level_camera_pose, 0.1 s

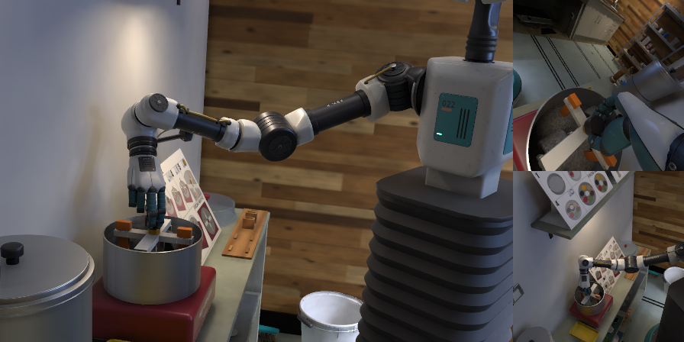R -191 446 1147, 0 100 0, 34 0 -94, 30, tips 14 24 124, 24 69 125, 6 67 124, -10 40 65, -21 39 59. Base. Camera 692, 2 27 96, 100 -8 0
R452611537500600500534500406030t500500500i500500500m500500500r500500500l500500500 B500500500

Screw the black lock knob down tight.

R452611537500600500514500401014t503523494i498487497m500491497r500500497l501500498
